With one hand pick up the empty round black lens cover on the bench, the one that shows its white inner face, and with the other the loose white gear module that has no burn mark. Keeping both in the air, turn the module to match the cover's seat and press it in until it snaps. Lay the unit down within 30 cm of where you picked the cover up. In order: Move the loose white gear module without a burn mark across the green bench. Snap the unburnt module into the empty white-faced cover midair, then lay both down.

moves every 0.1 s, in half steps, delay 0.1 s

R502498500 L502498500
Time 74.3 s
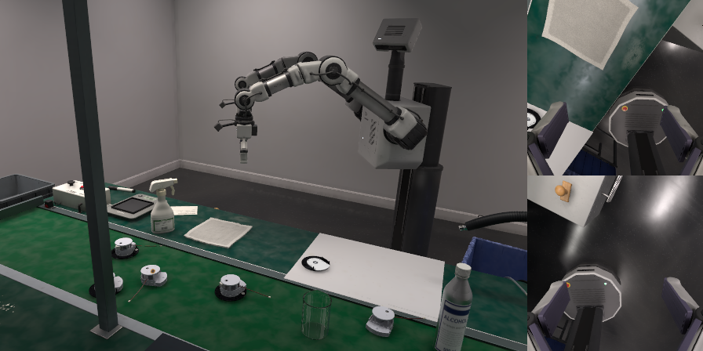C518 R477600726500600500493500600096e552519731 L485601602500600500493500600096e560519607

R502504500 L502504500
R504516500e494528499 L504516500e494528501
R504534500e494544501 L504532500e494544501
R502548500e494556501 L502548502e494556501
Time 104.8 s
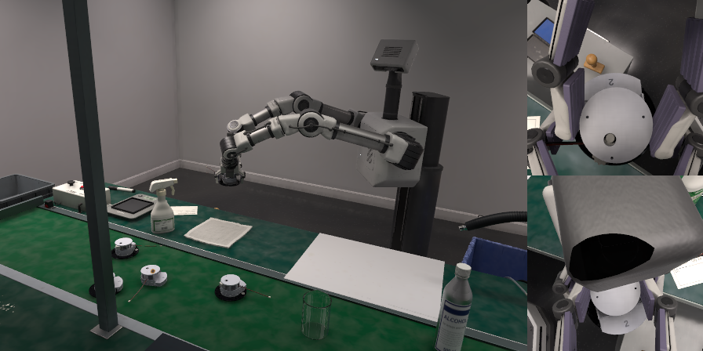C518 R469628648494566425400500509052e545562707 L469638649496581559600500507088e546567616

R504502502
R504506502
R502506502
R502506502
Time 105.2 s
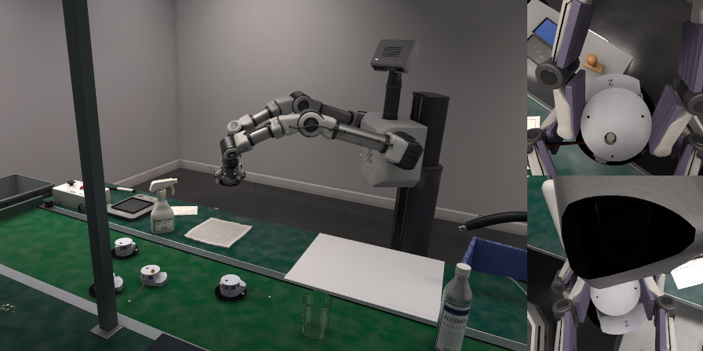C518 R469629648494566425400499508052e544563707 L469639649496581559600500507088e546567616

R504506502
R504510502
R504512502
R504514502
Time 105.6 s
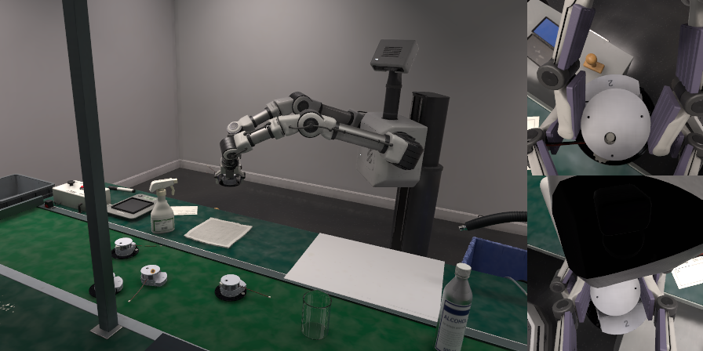C518 R469630648494566425400499508052e544563707 L469639650496581558600500507088e546568616

R504516502
R504518502
R504520502
R504524500
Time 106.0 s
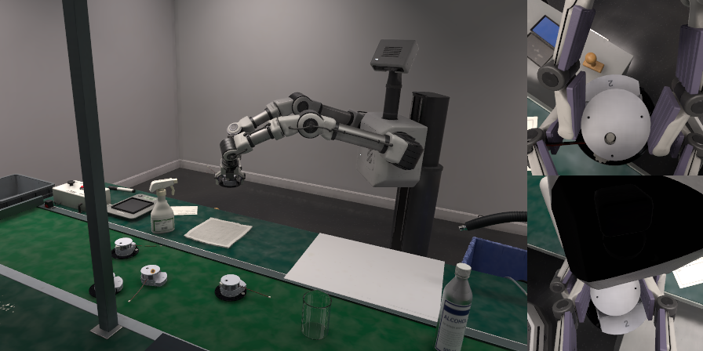C518 R469631648494566425400500508052e544564707 L469640650496581558600500507088e546568616

hold
R502520500
hold
hold
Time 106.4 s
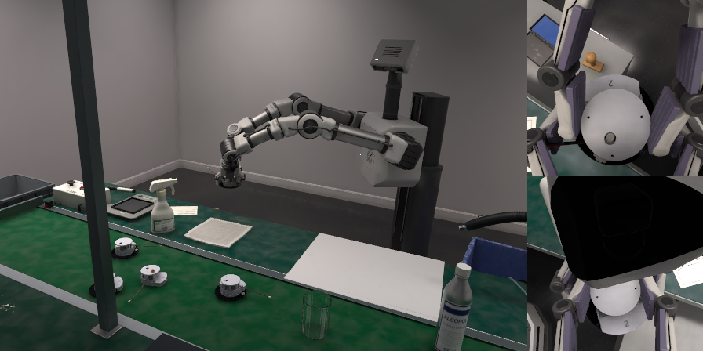C518 R469631648494566425400500508052e544565707 L469641650496581558600500507088e546569616

R504510500 L504476498
R504502500
R504496500
R504492500
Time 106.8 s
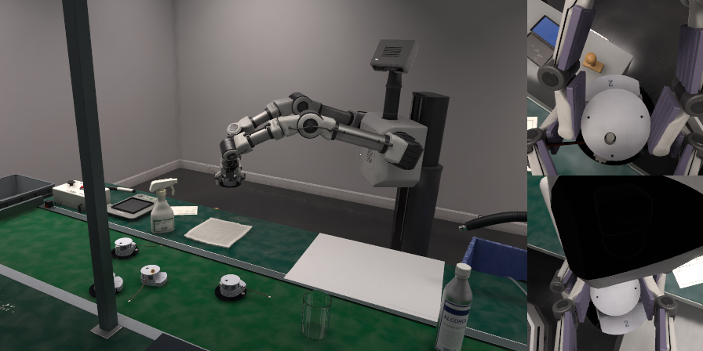C518 R469630648494566425400500508052e544564707 L469640650496581558600500507088e546568616

R502490500
R502486502
hold
hold
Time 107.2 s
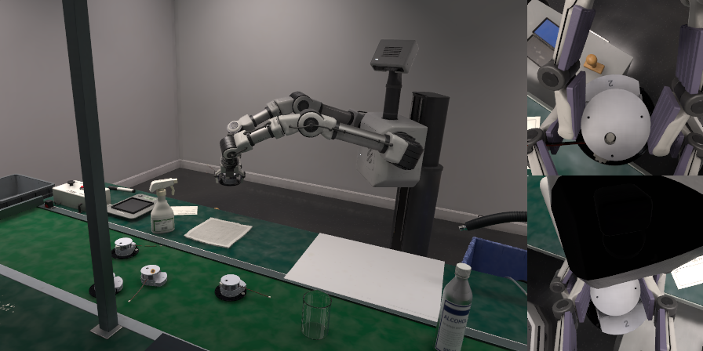C518 R469628648494566425400499508052e544563707 L469638650496581559600500507088e547567616

hold
R504498502
R504502502500500500510
hold
hold
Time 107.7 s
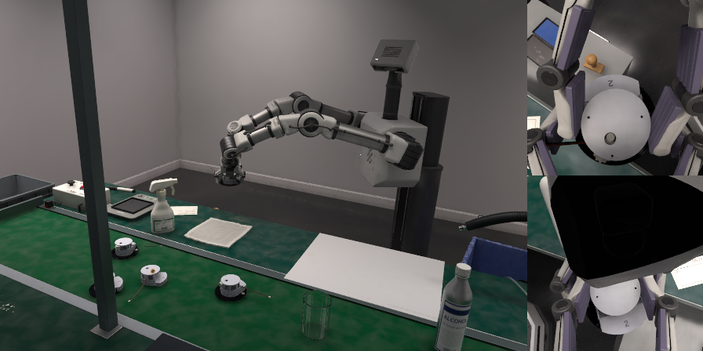C518 R469629648494566425400499508062e544563707 L469638649496581559600500507088e546567616

hold
R505494506
R506480528
R507462556 L504498498
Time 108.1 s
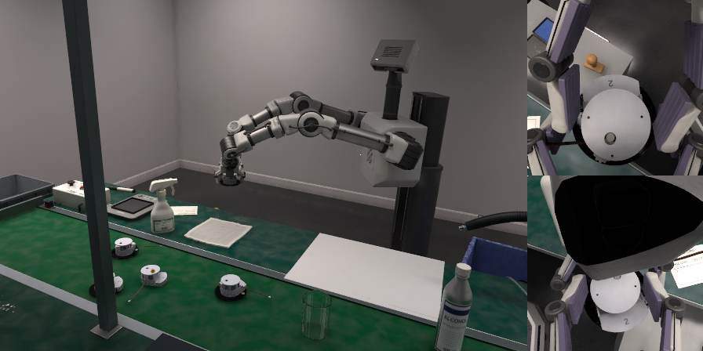C518 R470628650494566425400500508062e545561708 L469638649496581559600500507088e547567616

R509444584 L508498477
R513436599500500500534 L514500453
R513434601 L532504427
R512442589 L550510411
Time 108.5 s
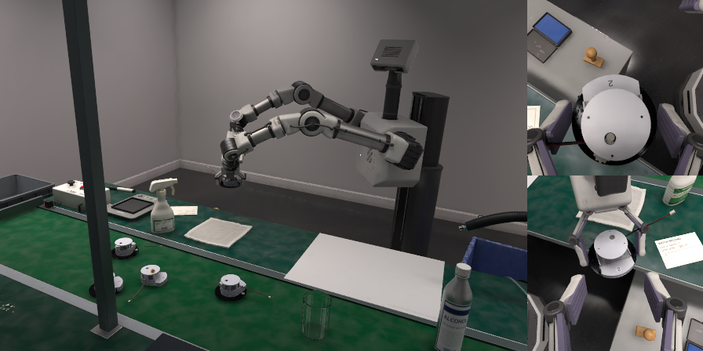C518 R471616668493566425400499508081e547548719 L472639640495581559600501507088e548563611

R509464555 L564512404
L571516399
L573518399
L573518399
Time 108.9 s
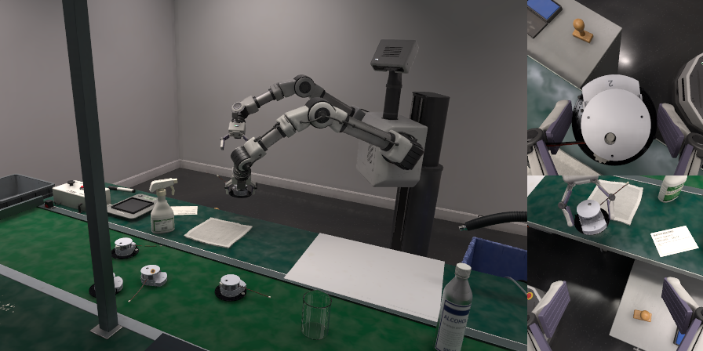C518 R472611675494566425400499508096e548545724 L485643620495580559600501507088e553553596

R504498500 L574516401
L575516399
L575518399
L575518399
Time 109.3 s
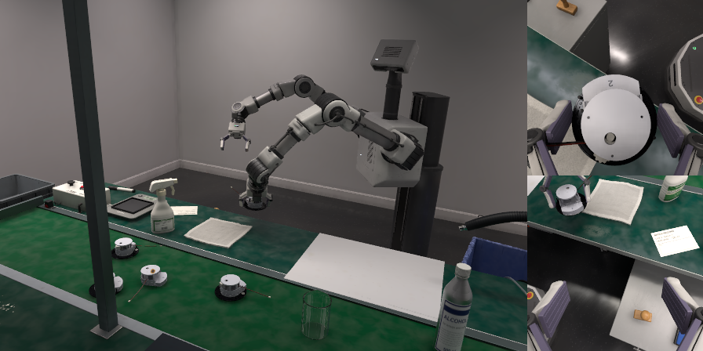C518 R472611675494566425400499508096e548545724 L500646600495580559600501507088e561549577

L573518399
R502498502 L574518401
L570518405
L567518412
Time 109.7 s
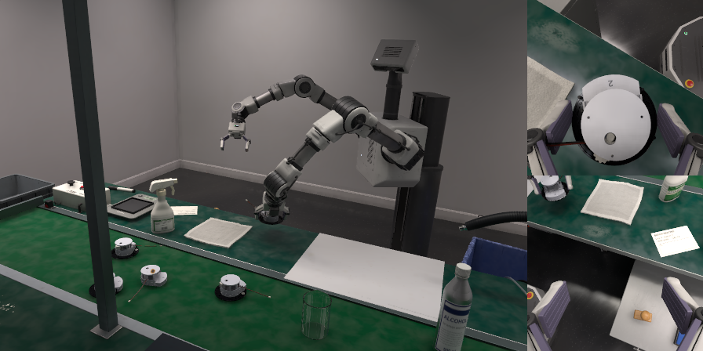C518 R472611675494566425400500508096e548545724 L515650580495580560600501507088e573551557

L557518423
L550522433500500498500
L536530451
L523536468
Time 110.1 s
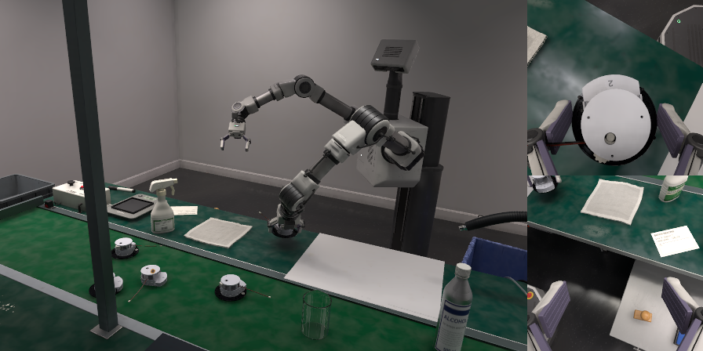C518 R472611675494566425400499508096e548545724 L525655566495580560600501507088e583556545

L513536483
L508532495
L504522500
L502514502498500500500
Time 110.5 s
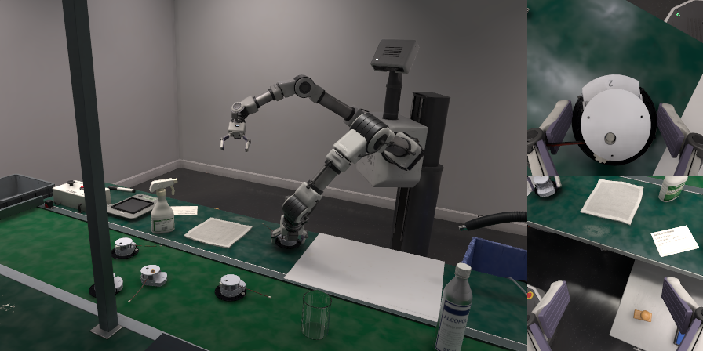C518 R472611675494566425400499508096e548545724 L527663564496580560600500507088e581560544

hold
L502500502500500500510
hold
hold
